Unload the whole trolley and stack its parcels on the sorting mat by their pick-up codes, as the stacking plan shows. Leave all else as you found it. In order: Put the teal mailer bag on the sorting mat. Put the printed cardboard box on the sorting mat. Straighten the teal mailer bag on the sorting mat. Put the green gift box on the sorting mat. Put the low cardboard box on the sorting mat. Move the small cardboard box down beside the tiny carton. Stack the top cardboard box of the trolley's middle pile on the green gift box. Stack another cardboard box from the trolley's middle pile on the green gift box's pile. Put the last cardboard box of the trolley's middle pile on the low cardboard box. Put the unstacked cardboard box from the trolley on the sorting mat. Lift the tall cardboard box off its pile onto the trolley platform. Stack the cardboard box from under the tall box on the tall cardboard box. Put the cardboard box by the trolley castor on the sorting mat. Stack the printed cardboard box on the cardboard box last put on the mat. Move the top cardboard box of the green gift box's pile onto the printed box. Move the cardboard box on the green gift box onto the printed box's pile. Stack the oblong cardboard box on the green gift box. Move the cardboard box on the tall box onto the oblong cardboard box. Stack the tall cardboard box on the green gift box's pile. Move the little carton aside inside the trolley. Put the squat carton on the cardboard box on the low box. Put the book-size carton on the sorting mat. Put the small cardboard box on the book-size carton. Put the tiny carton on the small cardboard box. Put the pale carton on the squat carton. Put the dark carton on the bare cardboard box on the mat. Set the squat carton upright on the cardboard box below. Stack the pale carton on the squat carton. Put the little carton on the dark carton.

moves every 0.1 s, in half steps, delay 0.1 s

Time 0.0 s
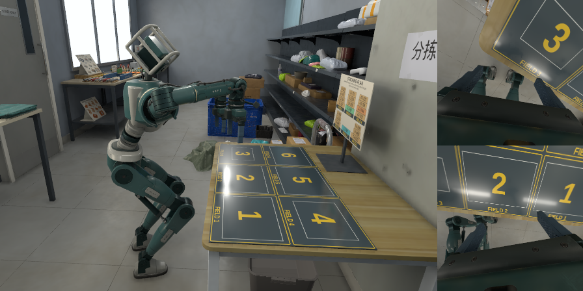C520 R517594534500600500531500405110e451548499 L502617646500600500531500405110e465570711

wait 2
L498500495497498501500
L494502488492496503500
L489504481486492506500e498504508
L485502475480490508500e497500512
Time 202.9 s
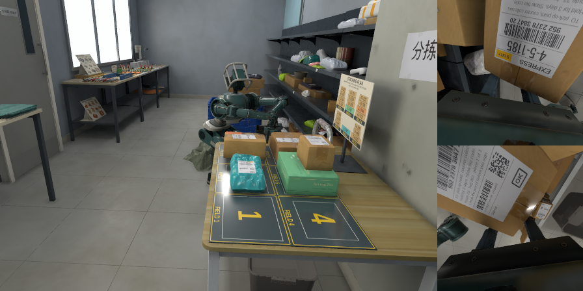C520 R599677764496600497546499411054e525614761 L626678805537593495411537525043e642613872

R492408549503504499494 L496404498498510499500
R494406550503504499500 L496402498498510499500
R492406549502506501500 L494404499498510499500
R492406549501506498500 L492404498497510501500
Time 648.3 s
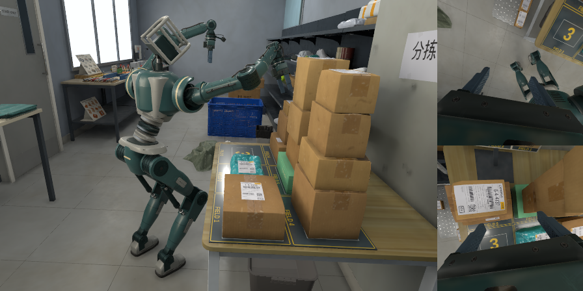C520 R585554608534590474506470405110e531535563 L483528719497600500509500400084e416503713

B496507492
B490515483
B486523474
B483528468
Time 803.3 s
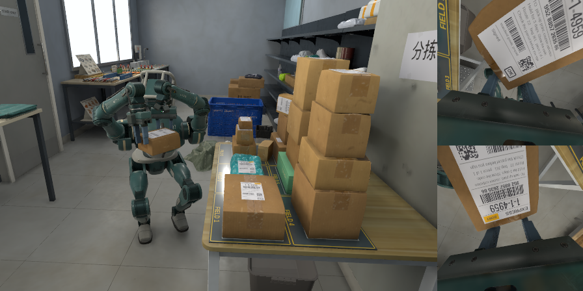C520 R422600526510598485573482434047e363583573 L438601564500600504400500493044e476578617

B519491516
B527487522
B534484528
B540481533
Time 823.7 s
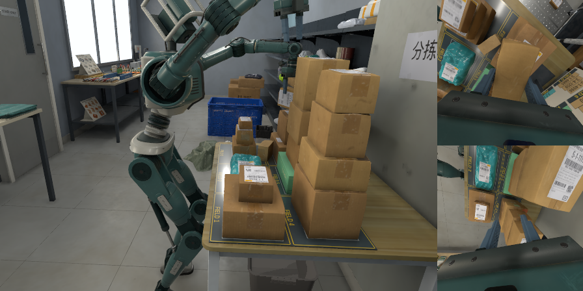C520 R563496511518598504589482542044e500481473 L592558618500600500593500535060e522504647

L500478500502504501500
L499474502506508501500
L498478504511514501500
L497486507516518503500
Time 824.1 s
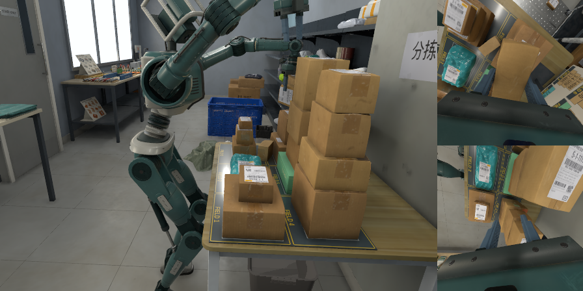C520 R563496511518598504589482542044e500481473 L591553619500600505596499529060e522502645

L495492506521524503500
L495498506522528504500
L495502506524528505500
L496504509524528505500
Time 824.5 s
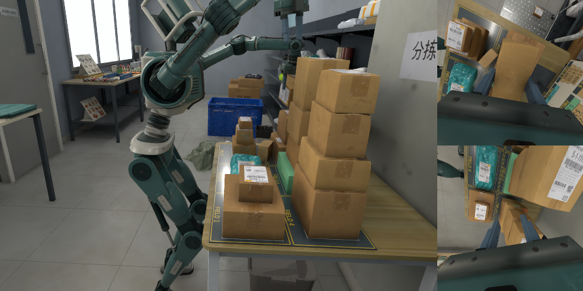C520 R563496511518598504589482542044e500481473 L590553620499598522600499510060e523501641

L497502507524528505500
L497502507523528502500
L497502507523528502500
L497502507524528505500
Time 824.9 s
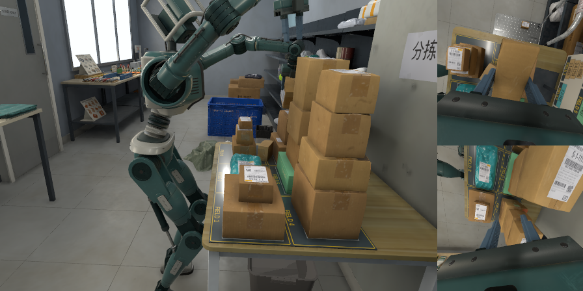C520 R563496511518598504589482542044e500481473 L590554622503593537600501491060e523500639

L497500505524528505500
L497500505524528505500e495486487
L497502505522528504500e498494495
L497502505522528504500
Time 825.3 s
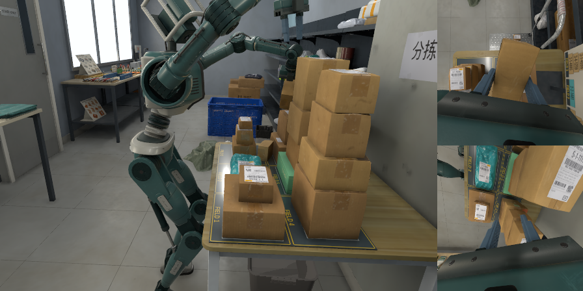C520 R563496511518598504589482542044e500482473 L589554623509585552595508471060e523498637

L499502506524528505500e501502503
L500500504525528503500
L498500504522528504500
L498500504522528504500
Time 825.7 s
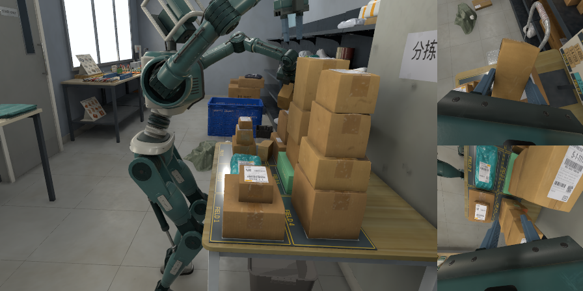C520 R563496511518598504589482542044e500481473 L589555625521574564585519451060e523497637

L500500504525526503500
L500500504525528503500e501506507
L499500502524528505500
L498500504524528505500
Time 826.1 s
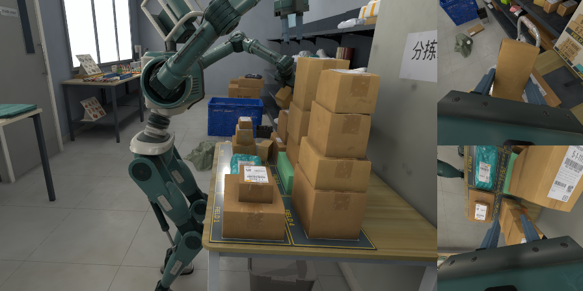C520 R563496511518598504589482542044e500482473 L589555626532563571574530440060e522497638

L501500503524528505500e497500510
L500500500522528504500e498508517
L499502502523526502500
L499500502523528502500e497502512
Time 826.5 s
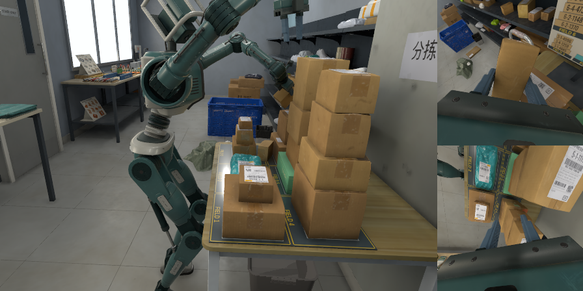C520 R563496511518598504589482542044e500482473 L589556626547550573557546432060e522498641

L500500500524528505500e498508519
L500500500524528505500
L502502501525528503500e497510521
L500500500523528502500e497514525
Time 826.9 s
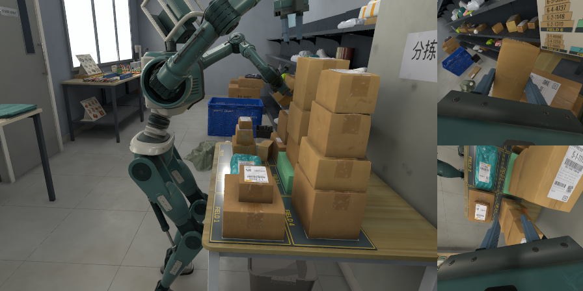C520 R563496511518598504589482542044e500482473 L589556626561538569540560431060e521499645

L498502499522526504500e497518530
L498502499524528505500e495516529
L500502500525528503500e494518530
L501502498525528503500e493522532
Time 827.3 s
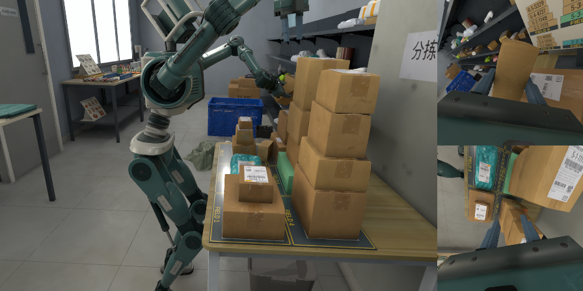C520 R563496511518598504589482542044e500482473 L589556626574529560524573436060e520503651

L499502497525526503500e492530540
L499502497523528502500e488532543
L498504499522528504500e484534548
L498502499524528505500e480532546
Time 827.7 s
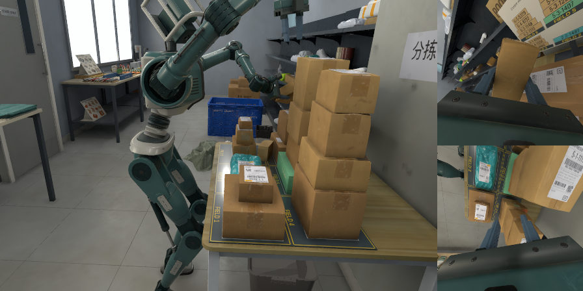C520 R563496511518598504589482542044e500481473 L589557626585522547508584447060e517510661

L499504497525528503500e479532543
L498504495525528503500e477534544
L497504496523528502500e471536546
L496504498523528502500e467536546
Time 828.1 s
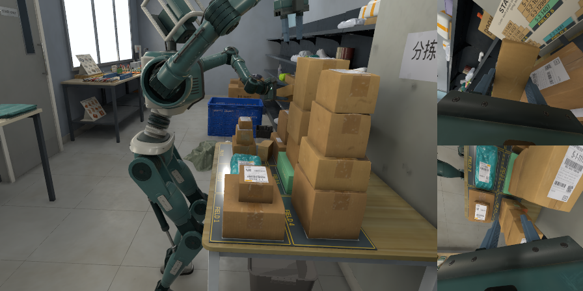C520 R563496511518598504589482542044e500481473 L589558625593517532496593463060e512517670

L497504496523528502500e463534544
L497504496524528505500e459534543
L495504496524528505500
L495506497523526502500
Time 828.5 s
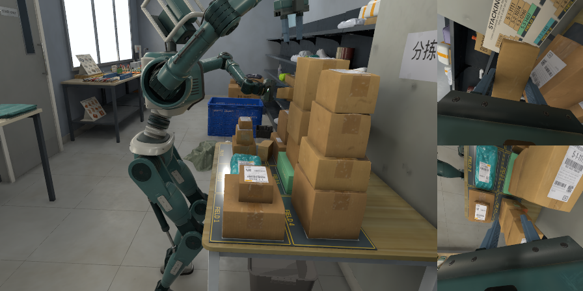C520 R563496511518598504589482542044e500482473 L588559624598516514486597482060e504524679

L495510496521524501500e470514525
L497520496519522502500e474524521
L498528499514516502500e481518515
L498532499508510502500
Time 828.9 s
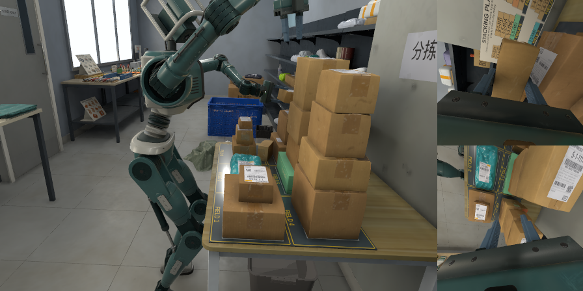C520 R563496512518598504589482542044e500481472 L587564623599517500483599498060e498527684

L498532499
L498524499501502498500
L500514500
L500504500500500500500
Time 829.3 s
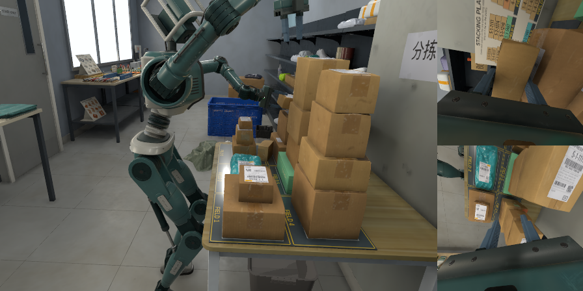C520 R563496511518598504589482542044e500481473 L587569623599517498483599500060e499529684

hold
hold
hold
L496506498
L495512496
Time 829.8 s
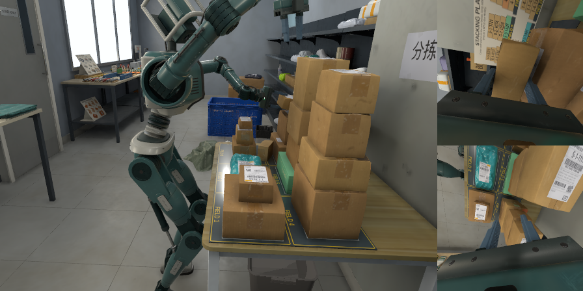C520 R563496511518598504589482542044e500481473 L587570623598517498483598500060e499530683

L495516496
L495514496
L496512498
L498512499
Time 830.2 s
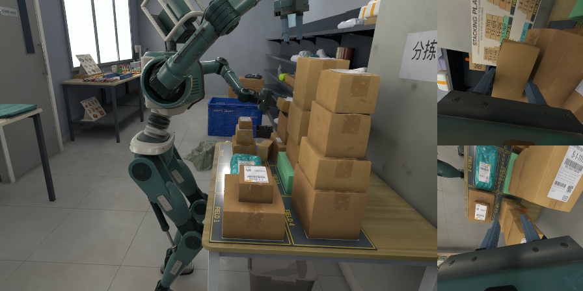C520 R563496511518598504589482542044e500481473 L586573622598517498483598500060e500531683

L500510500e499514502
L500508500e498516504
L500506500e497510501
hold
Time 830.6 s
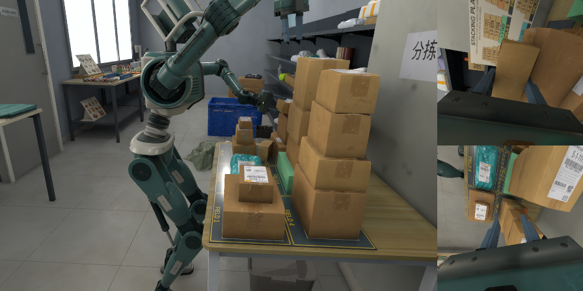C520 R563496511518598504589482542044e500482473 L586575622599517498483599500060e500534683

L500502500
hold
L500504500501500503540
L500504500501500503540
L502502501502500501540
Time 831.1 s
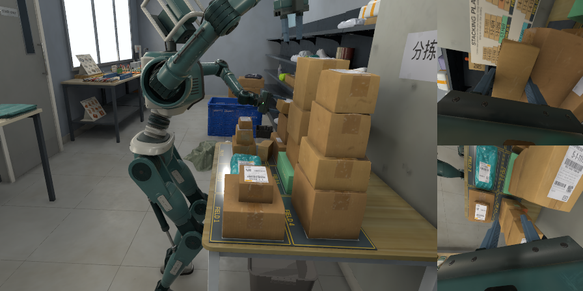C520 R563496511518598504589482542044e500482473 L586575622599517498483599499064e500534683

hold
hold
hold
hold
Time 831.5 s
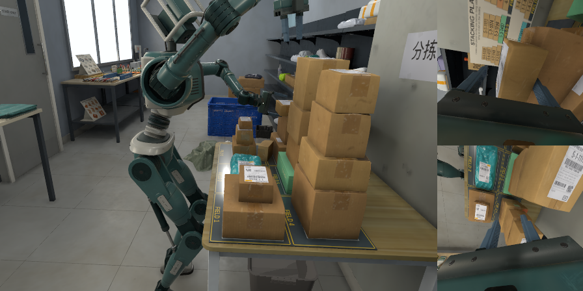C520 R563496511518598504589482542044e500482473 L586575622598517498483599500104e500534683

hold
hold
L494500499
L489500499
L488500501
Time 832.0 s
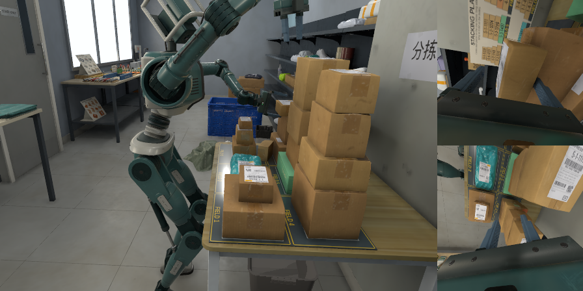C520 R563496511518598504589482542044e500482473 L585575622598517498483598500104e500534683

L487498500
L471496500
L458496500
L451496501
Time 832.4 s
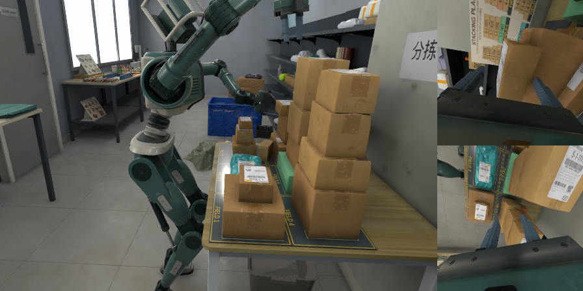C520 R563496511518598504589482542044e500482473 L579575622598517498483598500104e496535685

L453496502502500501500
L471500501513504502500
L491502500526508501500
L500504500532510502500
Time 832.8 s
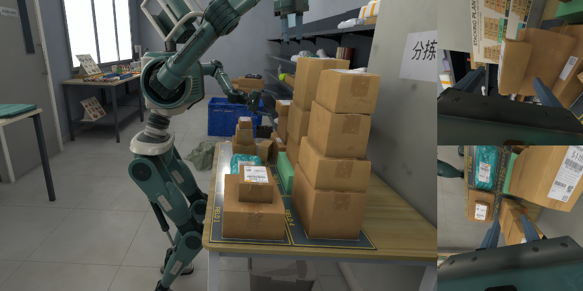C520 R563496511518598504589482542044e500482473 L572574622598518497482598507104e492535687

L500504500534508503500
L500504500534508503500
L500504500532510502500
L500504500532510502500e493502505
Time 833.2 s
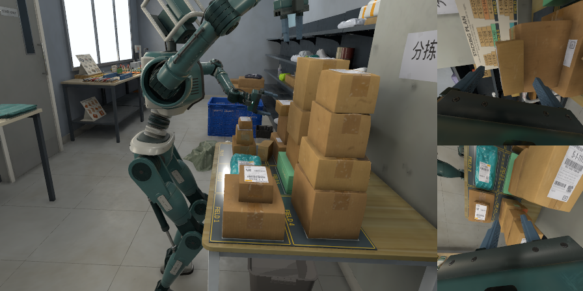C520 R563496511518598504589482542044e500482473 L572575622598521496482593533104e492534688

L500504500534508503500
Re500500500 L499504502534508503500e495504502
L499504502532508502500
L499506502532508502500
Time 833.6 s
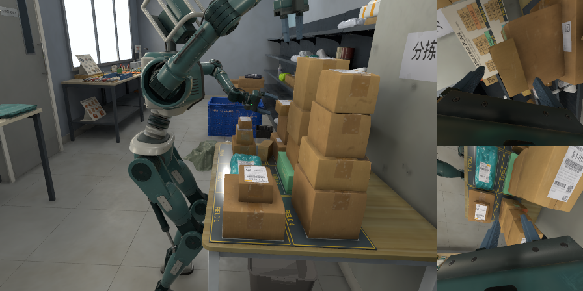C520 R563496511518598504589482542044e500482473 L572576622597524495483581557104e490534688

L500504500532510502500
L500504500532510502500
L499504502532508502500e499500502
L500504500534508503500
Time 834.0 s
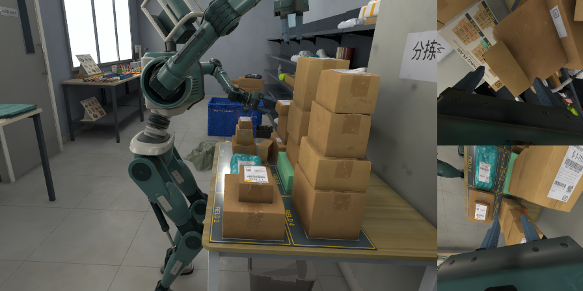C520 R563496511518598504589482542044e500482473 L572577623596527495487561578104e490533688

L499504502534508503500
L500504500532510502500
L499504502532510502500e499504502
L499504502532508502500
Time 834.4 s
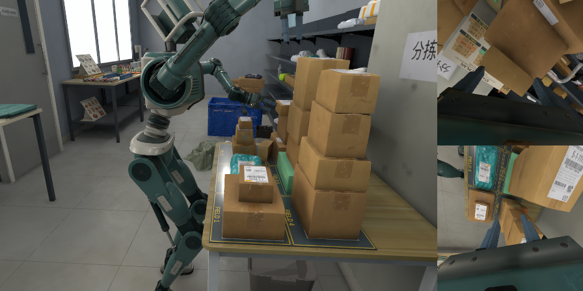C520 R563496511518598504589482542044e500482473 L572578623595530495492539592104e490533688

L499504502532508502500
L500504500532508502500
L499504502534508503500
L499502502534510503500
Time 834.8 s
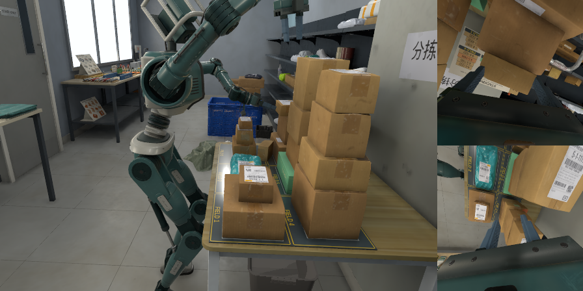C520 R563496511518598504589482542044e500482473 L572579623595533497498515599104e491532688

L500504500530508503500e502506501
L509504500519504502500
L517504502
L521502499
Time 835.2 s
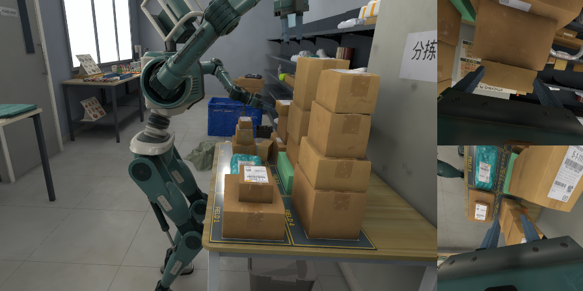C520 R563496511518598504589482542044e500482473 L574580623594534499501500600104e493533687

L521504499
L520502501
L518500500
L516500499
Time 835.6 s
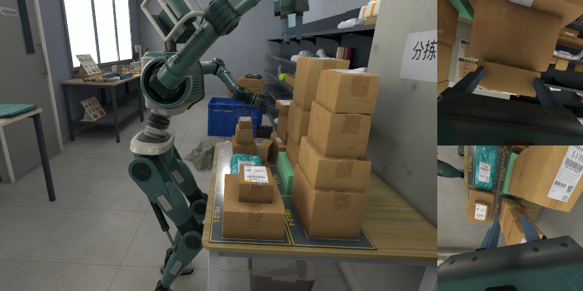C520 R563496511518598504589482542044e500482473 L578580623594534499501500600104e495532686

L516500499
L515500501
L515500501
L518500500
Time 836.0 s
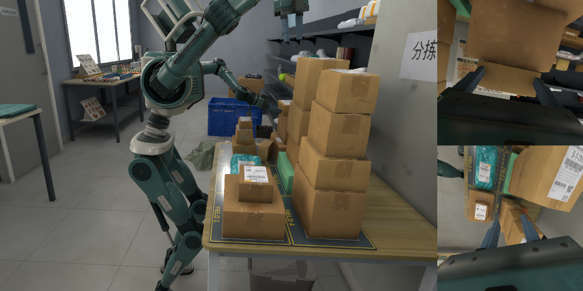C520 R563496511518598504589482542044e500482473 L581580623594534499501500600104e497532685

L518500500
L516500499
L515500501
L515500501
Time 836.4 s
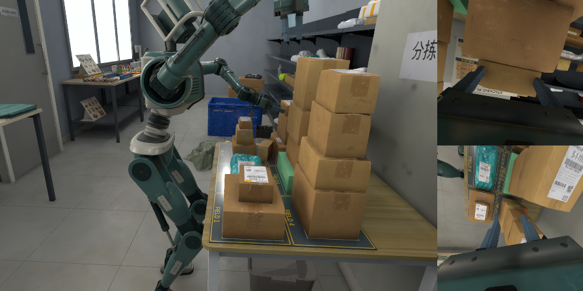C520 R563496511518598504589482542044e500482473 L585580623594534499501500600104e499532684

L516500499
L516500499
L515502501
L511500501
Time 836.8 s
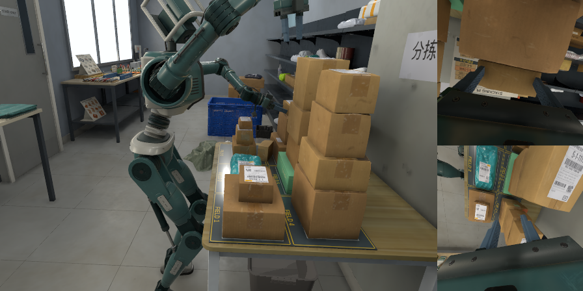C520 R563496511518598504589482542044e500482473 L588580623594534499501500600104e500532683

hold
hold
hold
L491498500500500500464
L482496500
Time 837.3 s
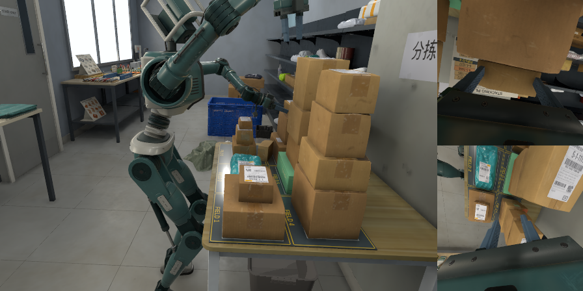C520 R563496511518598504589482542044e500482473 L588580623594534499501500600104e500532683

L475494501
L473490500
L476480499
L480468499
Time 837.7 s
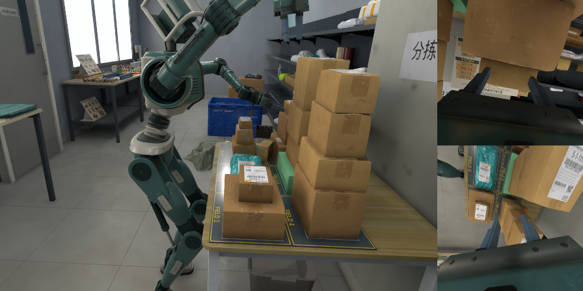C520 R563496511518598504589482542044e500482473 L584579623594534499501500600077e497532684

L487464498496496505500
L495464497493492510500
L497472496490486515500
L495484493489482519500
